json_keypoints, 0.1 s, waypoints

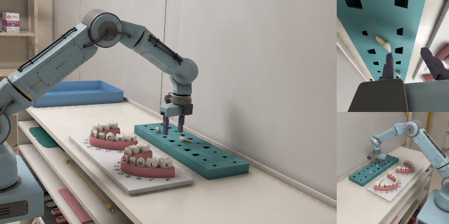R 664 -14 78, -1 0 -100, -98 -18 1, 55. Base. Camera -87 -1200 471, 50 84 -23, 87 -50 6
{"arm": {"points": [665.0, -14.5, 198.0, 700.5, -7.3, 77.6, 626.6, -20.8, 78.4]}, "base": [0.0, 0.0, 0.000]}

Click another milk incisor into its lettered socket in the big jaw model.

{"arm": {"points": [643.5, 24.9, 193.7, 694.2, 19.8, 78.8, 629.2, -17.8, 76.3]}, "base": [0.0, -0.7, 0.000]}
